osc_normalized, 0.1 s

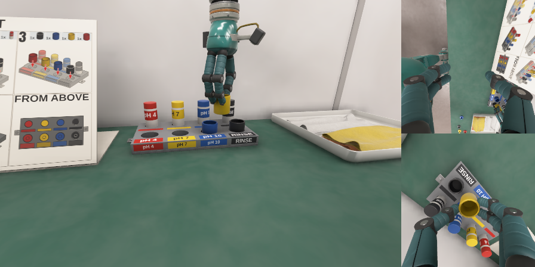R 613 -159 930, 0 -1 -100, -75 66 -1, 30, tips 0 -23 145, 12 24 146, -12 23 146. L 369 248 1152, 0 1 -100, 100 -1 0, 64, tips 0 41 145, 12 -40 147, -12 -40 147. Base. Head -12 20. Camera 193 -20 999, 92 -20 -34, -21 -98 0

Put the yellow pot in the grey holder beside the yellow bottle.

[-0.001, 0.105, 0.000, -0.005, 0.001, -0.039, 0.76, 0.000, 0.000, 0.000, 0.000, 0.000, 0.000, 0.000, 0.000, 0.000, 0.000, 0.000, 0.000, 0.000, 0.000, 0.000, -0.03, 0.000, 0.000, 0.000, 0.000, 0.000, 0.000, 0.000, 0.000, 0.000, 0.000, 0.000, 0.000, 0.000, 0.000]
